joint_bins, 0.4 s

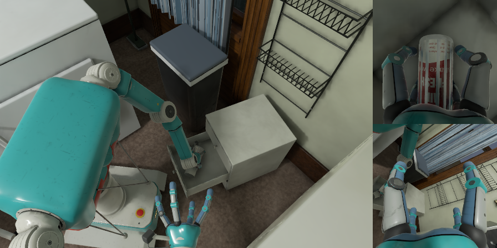R joints 50 40 -1 114 121 -71 36, 436 -118 702, -13 99 -7, 95 14 29, 126, tips 0 -73 123, 72 0 123, 0 72 123, -72 0 123. L joints 50 18 -89 44 33 -65 -77, 412 304 25, 9 51 -85, 81 46 36, 87, tips 0 56 123, 52 0 123, 0 -44 123, -46 0 123. Torso joints 140. Camera 500 -302 1369, -11 52 -85, 99 13 -5

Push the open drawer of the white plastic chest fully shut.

128 128 128 128 128 128 128 255 128 128 128 128 128 128 128 128 128 128 128 128 129 133 128 140 127 122 131 213 128 124 128 126 128 128 128 128 128 127 128 128 128
